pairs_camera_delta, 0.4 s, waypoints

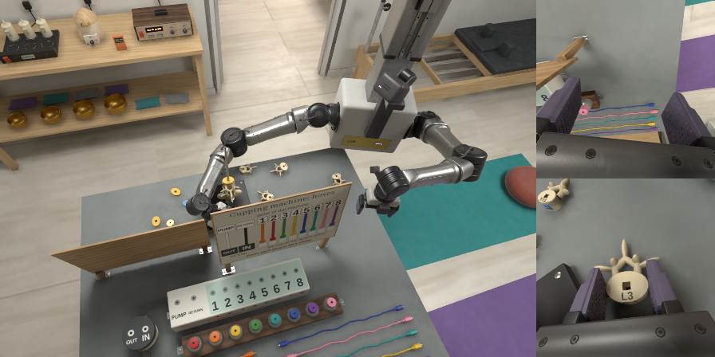R -131 184 1332, 80 48 36, -24 81 -53, 46. L 357 104 1119, -5 54 84, 100 9 1, 94. Base. Camera 1258, 5 -54 -84

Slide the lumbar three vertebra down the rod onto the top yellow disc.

R: position x=-17 y=-87 z=-133 rotation rx=-0.6 ry=+7.2 rz=+10.7 grip=-11 | L: position x=+0 y=+0 z=+0 | base forward=+0 left=+0 turn_left=+0.0
